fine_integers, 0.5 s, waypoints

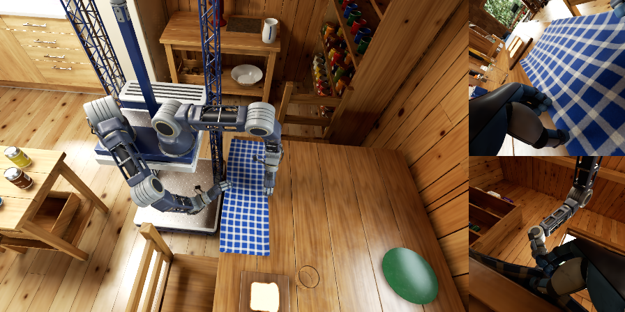R 257 376 29, -54 80 -26, 0 31 95, 17, tips 13 24 104, 18 54 106, 3 54 106, -11 54 103. L 258 564 25, 0 0 -100, -100 0 0, 44, tips 13 -11 105, 18 -68 105, 3 -67 105, -10 -68 102. Camera 866 434 1116, -59 -3 -81, -9 100 2
25662,37593,2881,4597,-21359,-15488,1747,1285,2422,10446,1753,5437,10558,337,5420,10555,-1060,5428,10269,25757,56449,2522,22202,-22219,-17,4438,1286,-1074,10462,1775,-6803,10523,311,-6743,10530,-1038,-6808,10237

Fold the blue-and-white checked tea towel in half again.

25641,37319,2355,4592,-21352,-15490,0,1298,3211,10449,1755,4318,10571,336,4289,10564,-1061,4327,10222,25799,56469,1012,22202,-22222,-16,4423,1293,-1083,10464,1770,-6818,10473,316,-6816,10462,-1023,-6848,10239
